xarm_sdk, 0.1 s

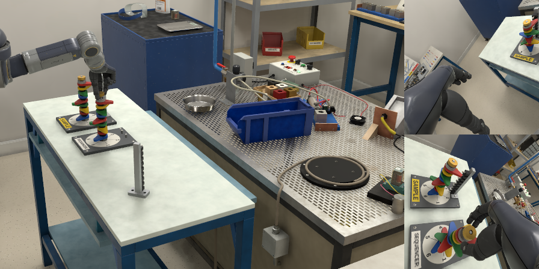R 544 -432 192, 0 -1 -100, 98 -21 0, 37, tips 15 20 124, 24 73 126, 6 73 125, -10 40 66, -22 39 59. L 492 -50 342, 0 0 -100, -100 0 0, 96, tips 15 12 123, 21 -106 124, 4 -106 125, -13 -107 122, -28 -104 102. Base. Camera -1335 -691 886, 91 -5 -41, -5 -100 2
right.set_servo_cartesian([543.5, -432.4, 192.2, -179.9, 0.6, 77.7])
right.set_gripper_position(330)
right.move_thumb(15.2, 20.5, 124.4)
right.move_index(23.5, 72.8, 125.6)
right.move_middle(6.2, 72.6, 125.3)
right.move_ring(-10.2, 40.3, 65.7)
right.move_little(-21.7, 39.1, 59.3)
left.set_servo_cartesian([491.5, -49.5, 341.6, 179.9, 0.0, -89.9])
left.set_gripper_position(850)
left.move_thumb(15.0, 12.0, 123.1)
left.move_index(21.1, -105.6, 124.2)
left.move_middle(3.9, -106.2, 125.3)
left.move_ring(-12.6, -106.9, 121.5)
left.move_little(-28.2, -104.4, 102.2)
base.move(0.0, 0.0, 0.0)

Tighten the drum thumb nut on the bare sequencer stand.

right.set_servo_cartesian([543.5, -432.3, 192.3, -179.8, 0.1, 103.7])
right.set_gripper_position(317)
right.move_thumb(15.2, 21.5, 124.4)
right.move_index(23.5, 70.8, 125.6)
right.move_middle(6.2, 71.6, 125.3)
right.move_ring(-10.2, 40.3, 65.8)
right.move_little(-20.6, 39.1, 59.6)
left.set_servo_cartesian([491.6, -49.8, 341.6, 179.9, 0.0, -89.9])
base.move(0.1, 0.2, 0.0)
